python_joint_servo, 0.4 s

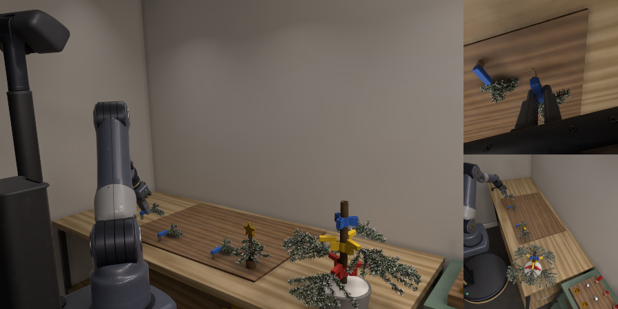R joints -52 43 76 -27 47 67, 464 404 105, 43 1 -90, -3 100 0, 11. Torso joints 507. Base. Camera -466 -814 590, 76 63 -18, 63 -77 -4
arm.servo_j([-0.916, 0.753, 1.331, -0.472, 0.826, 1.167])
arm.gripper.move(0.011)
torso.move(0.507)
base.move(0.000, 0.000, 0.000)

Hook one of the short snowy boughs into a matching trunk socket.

arm.servo_j([-0.847, 0.644, 1.472, -0.455, 0.755, 1.082])
arm.gripper.move(0.000)
